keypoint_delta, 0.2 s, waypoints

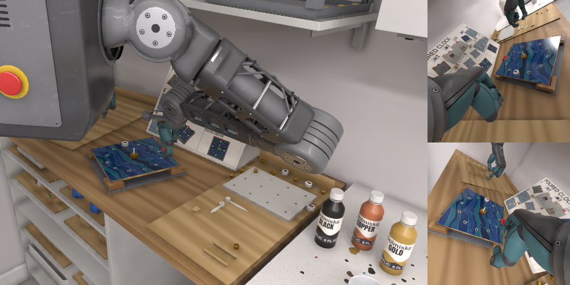R -108 511 943, 0 100 0, -29 0 96, 20, tips 17 23 106, 17 71 108, 6 44 74, -10 40 66. L -356 518 1204, 0 100 0, -99 0 12, 0, tips 21 -44 80, 17 -48 124, 7 -44 74, -10 -40 66. Base. Camera 1522, 3 45 89, 100 -6 0

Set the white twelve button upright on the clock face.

R499499500502500495499500503t500500500i500501500m500499499r500500500 L500500500t500500500i500500501m500500500r500500501 B500500481
